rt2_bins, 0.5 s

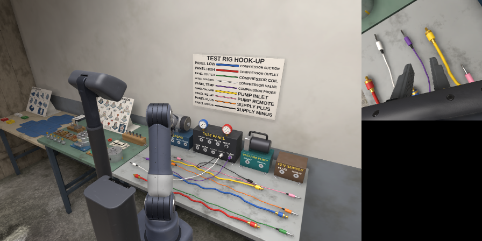R 459 293 964, 12 48 -87, 97 -23 0, 29. Base. Camera -466 -441 1643, 77 49 -41, 52 -85 -3

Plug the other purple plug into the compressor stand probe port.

0 118 178 65 128 129 186 187 128 128 128
